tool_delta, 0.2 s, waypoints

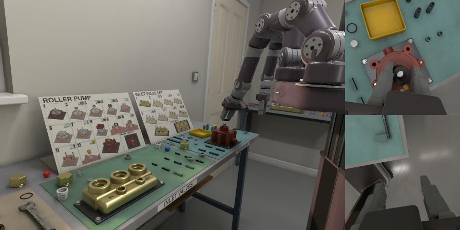R 595 226 1330, 0 100 1, 61 0 79, 58. L 308 231 1128, -16 85 50, 95 0 30, 31. Base. Camera 378, 1 20 98, 100 -5 0

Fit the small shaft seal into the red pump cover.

R500500500 L499501504499500501499 B500500500
